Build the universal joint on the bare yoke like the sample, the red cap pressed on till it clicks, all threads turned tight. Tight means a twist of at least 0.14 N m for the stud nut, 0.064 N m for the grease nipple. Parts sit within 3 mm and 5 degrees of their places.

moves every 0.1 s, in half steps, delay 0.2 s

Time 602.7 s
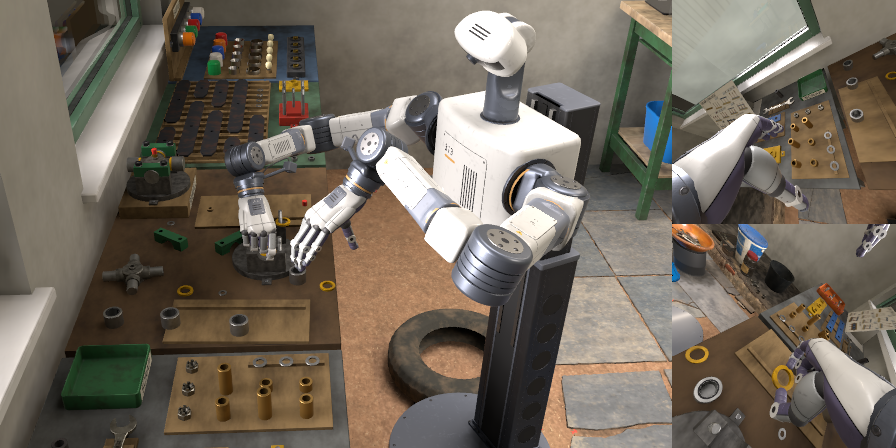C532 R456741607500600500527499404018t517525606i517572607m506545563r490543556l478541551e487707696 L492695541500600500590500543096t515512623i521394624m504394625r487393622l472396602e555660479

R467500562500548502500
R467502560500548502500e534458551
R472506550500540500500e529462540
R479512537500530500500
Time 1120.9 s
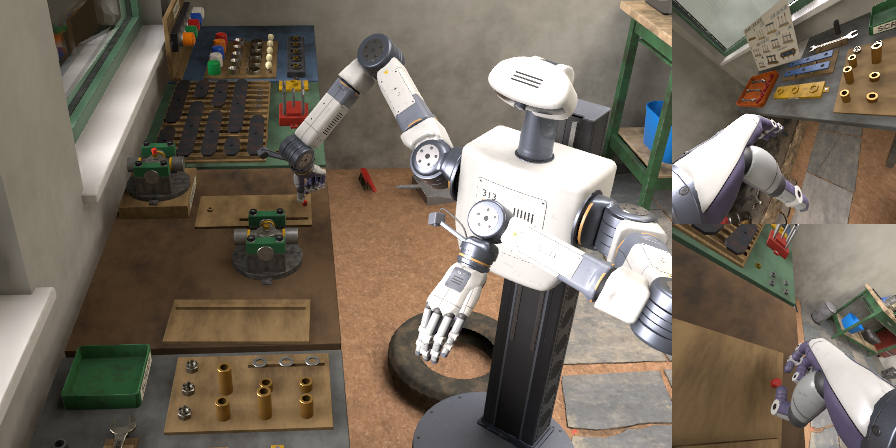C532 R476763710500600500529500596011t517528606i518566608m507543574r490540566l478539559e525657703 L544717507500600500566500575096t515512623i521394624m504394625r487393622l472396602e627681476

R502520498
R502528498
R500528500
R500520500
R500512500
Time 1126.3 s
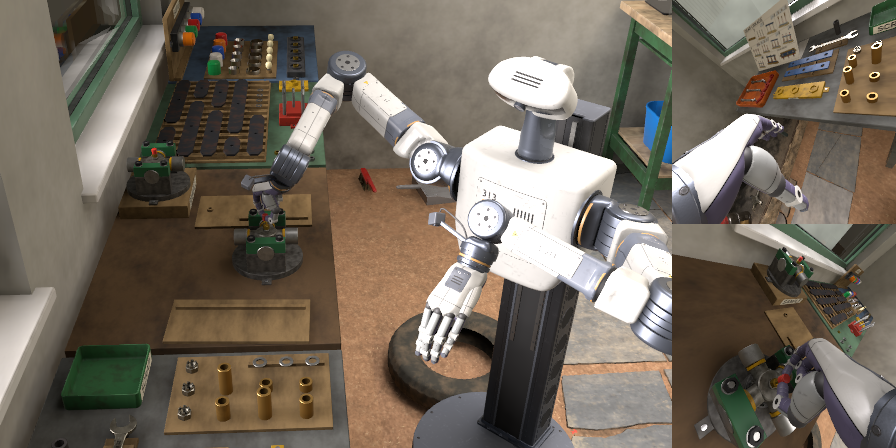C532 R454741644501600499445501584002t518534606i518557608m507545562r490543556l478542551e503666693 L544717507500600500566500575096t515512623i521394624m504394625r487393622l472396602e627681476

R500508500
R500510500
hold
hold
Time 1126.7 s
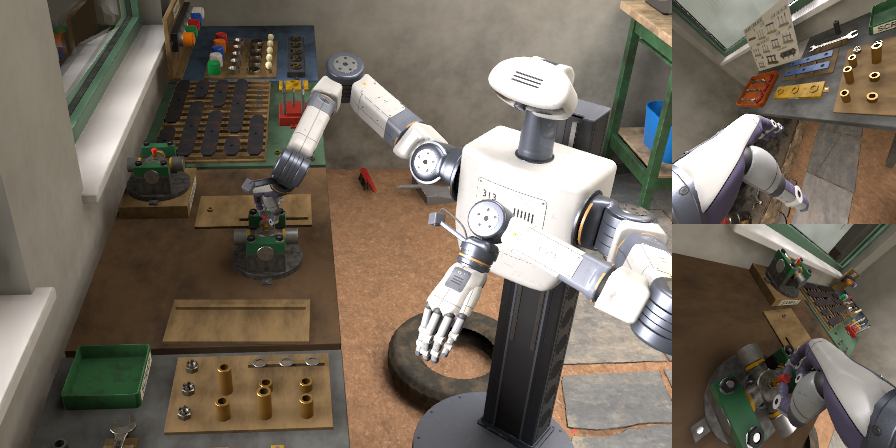C532 R455742644501600503445498584002t518534606i518557608m507545562r490543556l478542551e501667692 L544717507500600500566500575096t515512623i521394624m504394625r487393622l472396602e627681476

R500500500502500500500
Ri502492495
hold
hold
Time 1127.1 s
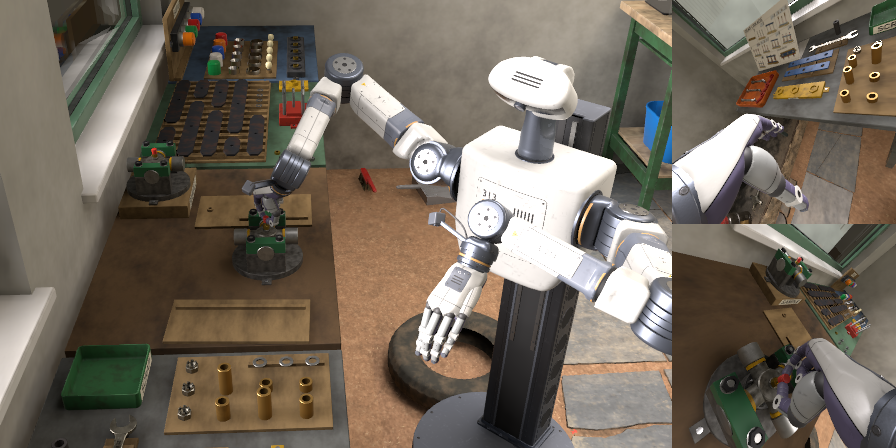C532 R455743644501600503445498584002t518534606i518557608m507545562r490543556l478542551e501667692 L544717507500600500566500575096t515512623i521394624m504394625r487393622l472396602e627681476

R500504500
R500508498
R500510500
R500508500
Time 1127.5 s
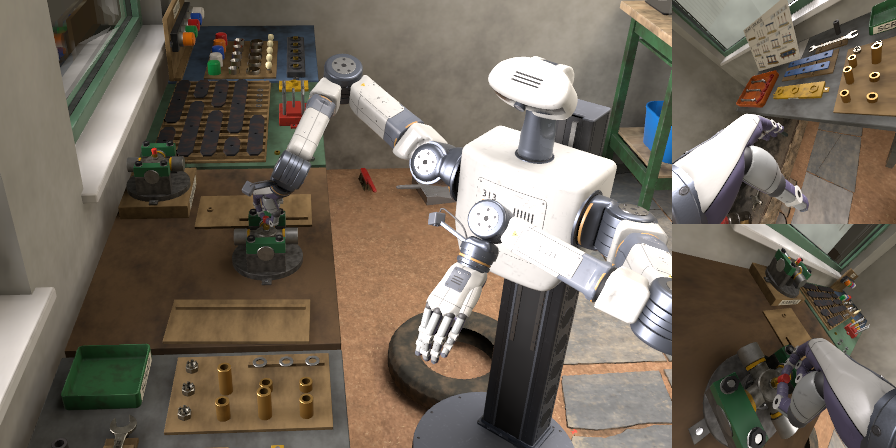C532 R455743644500600504445497584002t518534606i519557608m507545562r490543556l478542551e501668692 L544717507500600500566500575096t515512623i521394624m504394625r487393622l472396602e627681476

hold
hold
hold
Rt501512494i502487491m500500502r500499501l501499501
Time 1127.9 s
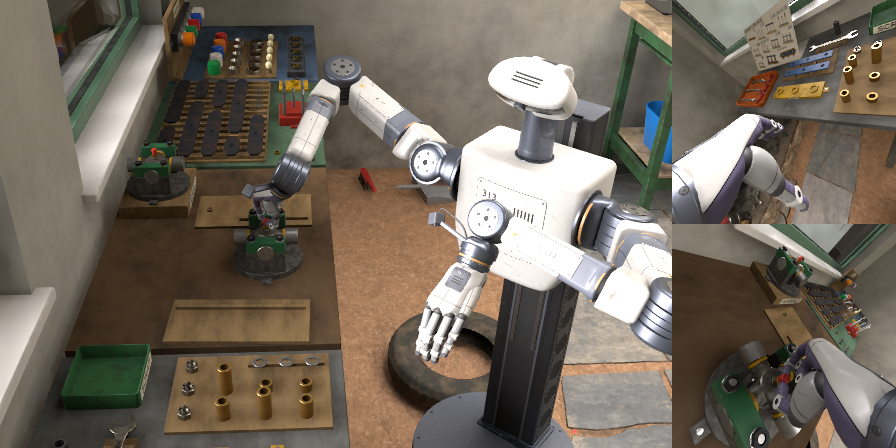C532 R455745644500600504445497584002t518534606i519557608m507545562r490543556l478542551e500668692 L544717507500600500566500575096t515512623i521394624m504394625r487393622l472396602e627681476

Rt503520488i504480485
R500506500t503522486i504479483m500500501
R500510500t503523486i505478483m500500499r500501499
R500516500l500501499
R500522500i505477483
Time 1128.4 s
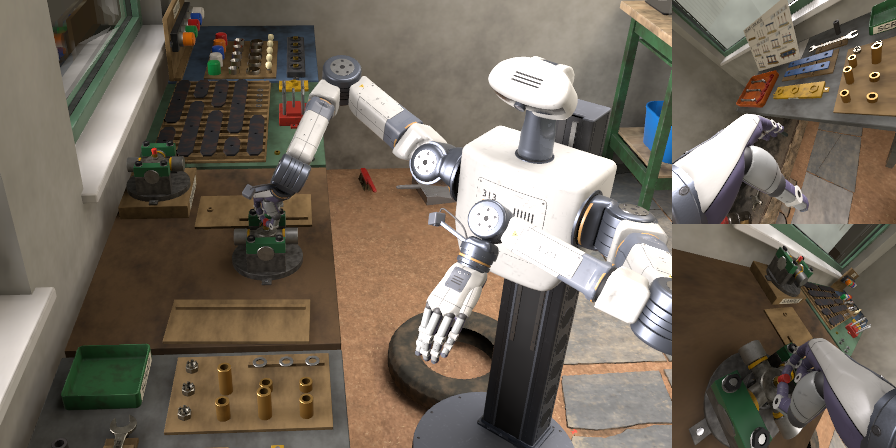C532 R455745644500600504445497584002t518534606i519557608m507545564r490542557l479541552e500668692 L544717507500600500566500575096t515512623i521394624m504394625r487393622l472396602e627681476

R500526500
R500530500
hold
hold
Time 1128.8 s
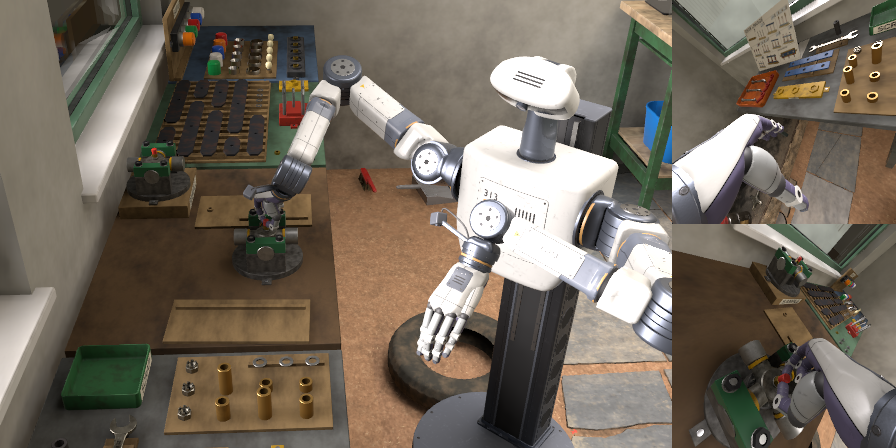C532 R455746644499600504446496584002t518534605i519558607m507545563r490543556l478542551e500669692 L545717507500600500566500575096t515512623i521394624m504394625r487393622l472396602e627681476

hold
Rt503523486i505477485
R498522500
R498514500
R500506500
R500500500
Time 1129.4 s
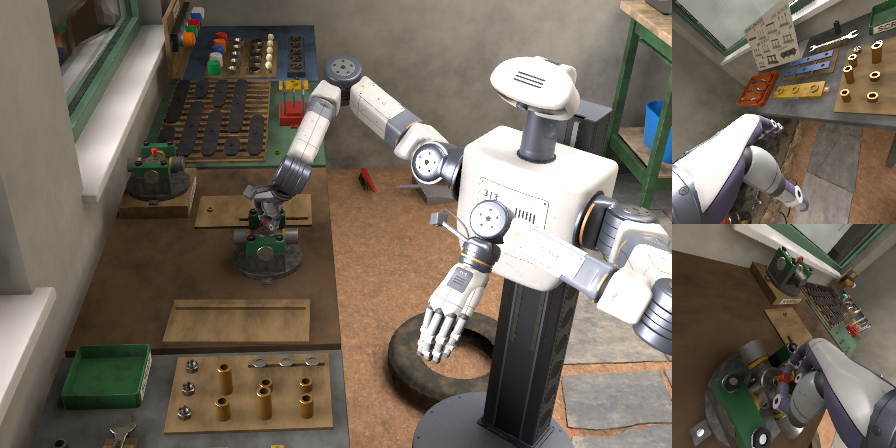C532 R455746644499600504446496584002t518534605i518558607m507545563r490543556l478542551e500669692 L545717507500600500566500575096t515512623i521394624m504394625r487393622l472396602e627681476

R500498500
hold
hold
Rt502513493i503487493
Rt500500499i500499500
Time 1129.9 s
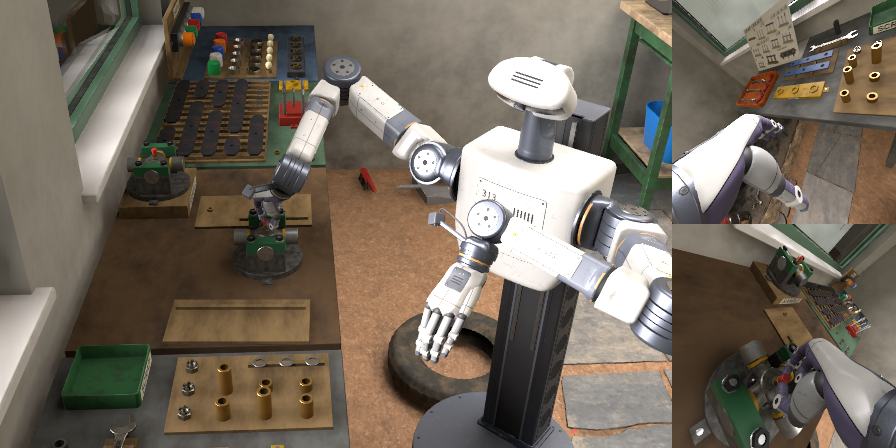C532 R455745644500600504445497584002t518534607i518557609m507545563r490543556l478542551e500668692 L544717507500600500566500575096t515512623i521394624m504394625r487393622l472396602e627681476

Rt500498500i500502500
Rt500495501i500504500
Rt500494501i499507499m500499503r500499502l500499501
Rt500496500i499506499m500499507r500500504l501497503
Rt500500499i500503499m500498507r500499504l500499504
Rt500502499m499500506l500499503
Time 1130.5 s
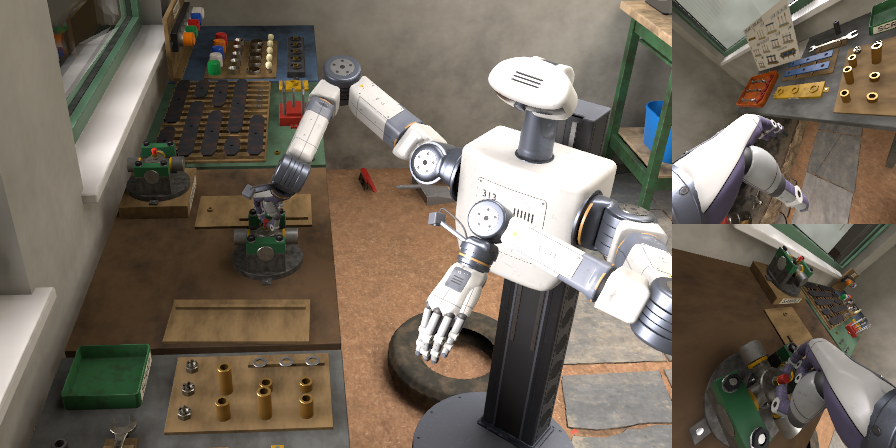C532 R455745644501600504445497584009t518529607i518561608m507545564r490543556l478542551e500668692 L544717507500600500566500575096t515512623i521394624m504394625r487393622l472396602e627681476

Rm499500504r500497504l500499505
Rm500500503r500498504
Rm500500502r500498503l501500504
Rr500500502
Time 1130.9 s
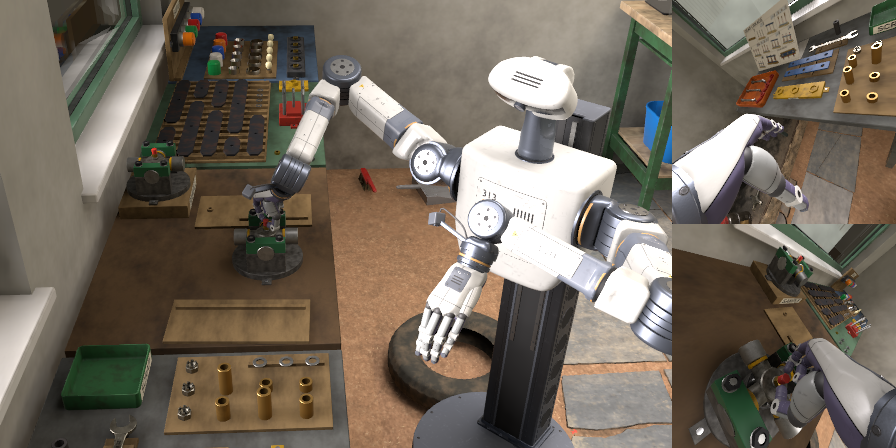C532 R455745644501600504445497584010t518529606i518565608m506543572r490541561l478539556e500668692 L544717507500600500566500575096t515512623i521394624m504394625r487393622l472396602e627681476

Rr500500502
R500496500t500499500
R500490500
R496480498500502500500
R490472497502506496500
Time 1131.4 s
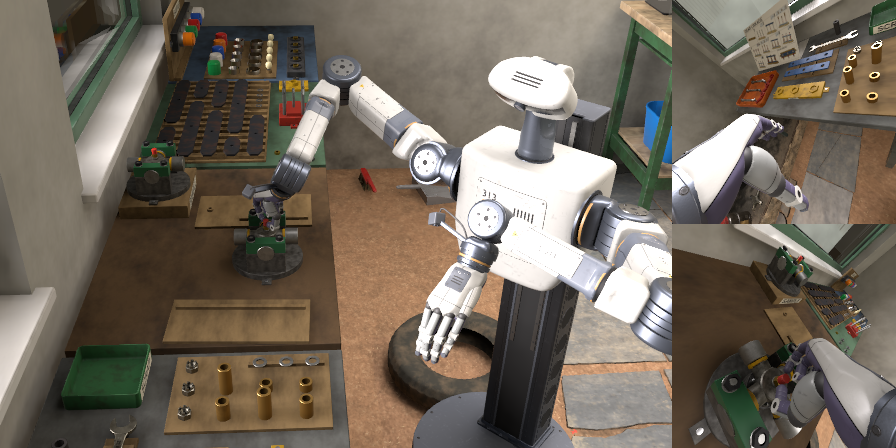C532 R455745644501600504445497584010t518530606i518565608m506543574r490540566l479539560e500668692 L544717507500600500566500575096t515512623i521394624m504394625r487393622l472396602e627681476

R478474496505510490500
R462482495507518485500e460534475
R456492495508522481500e452540466
R460500497507520483500e456540467
